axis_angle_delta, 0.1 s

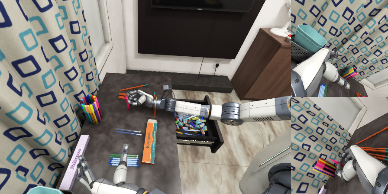R 615 105 77, 28 96 0, 96 -28 -5, 0, tips 18 36 106, 19 54 108, 7 44 65, -10 42 58, -22 41 53. L 390 326 198, 91 -40 -14, -40 -92 1, 96, tips 15 12 123, 21 -106 124, 4 -106 125, -13 -107 122, -28 -104 102. Camera 198 362 591, 52 -48 -71, -66 -75 3

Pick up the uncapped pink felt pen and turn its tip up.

right position: -0.2 -0.5 0.0; rotation: 0.90 -0.44 0.00 0.8; gripper: 0.0; thumb: 0.0 0.3 -0.1; index: 0.1 -0.4 -0.3; middle: 0.0 0.0 0.0; ring: 0.0 0.0 0.0; little: 0.1 0.0 0.0
left position: 0.0 0.0 0.0
